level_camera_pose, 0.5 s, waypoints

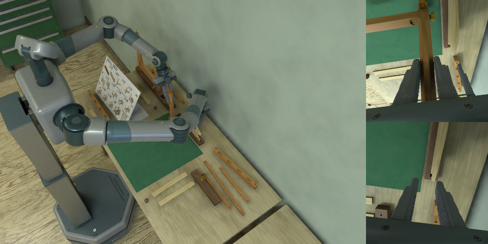R 113 1501 1104, 0 100 -1, 83 0 56, 33. L -47 1384 1198, 24 90 -36, 83 0 56, 24. Base. Camera 2448, 1 80 60, 100 -2 0
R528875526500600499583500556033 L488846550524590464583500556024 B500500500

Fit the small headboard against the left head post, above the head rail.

R519882547500600500583500556033 L488846550524590464583500556001
